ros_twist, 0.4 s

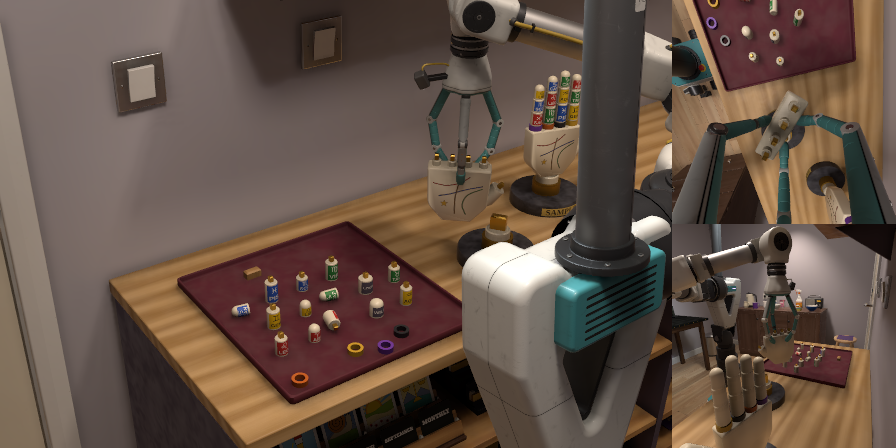R 546 -329 192, 0 0 -100, 71 -71 0, 41, tips 0 -28 203, 23 13 199, -23 13 199. Base. Camera -454 647 873, 71 -51 -49, -59 -81 -1

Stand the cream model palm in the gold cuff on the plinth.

twist: {linear: {x: -0.008, y: -0.179, z: 0.025}, angular: {x: 0.00, y: 0.01, z: -0.38}}
gripper: {position: 0.026}
thumb: {thumb_x: 0.000, thumb_y: 0.000, thumb_z: 0.000}
index: {index_x: 0.000, index_y: 0.000, index_z: 0.000}
middle: {middle_x: 0.000, middle_y: 0.000, middle_z: 0.000}
cmd_vel: {linear: {x: 0.000, y: 0.000}, angular: {z: 0.000}}
